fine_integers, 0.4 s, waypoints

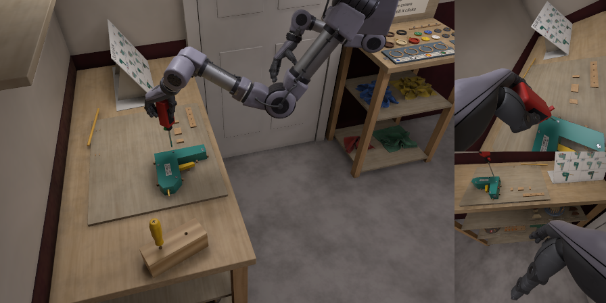R 222 -64 1049, -37 43 -82, 92 6 -39, 96, tips 15 -12 123, 26 105 124, 5 106 125, -16 106 122, -40 102 103. L 600 338 1104, -1 -3 -100, -95 32 0, 35, tips 14 -23 124, 23 -72 125, 5 -73 125, -12 -66 122, -32 -66 109. Base. Camera 133 1263 1846, 19 -71 -68, -97 -23 -4
22177,-6442,104922,-18226,-17604,-492,9600,1502,-1205,12306,2592,10543,12443,500,10634,12532,-1610,10619,12174,-3973,10203,10318,59956,33811,110386,18243,-25306,315,3486,1423,-2264,12387,2277,-7226,12487,500,-7274,12484,-1246,-6598,12199,-3214,-6648,10938,0,0,0

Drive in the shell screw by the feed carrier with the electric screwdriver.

22253,-6427,104946,-18226,-17606,-496,9600,1499,-1201,12307,2592,10539,12445,500,10631,12533,-1610,10615,12175,-3972,10200,10320,59939,33745,109270,18286,-25356,349,1980,2412,-7840,9105,1980,-3567,10907,500,-5185,11601,-1270,-6562,12176,-3172,-6726,10935,38,5,-2
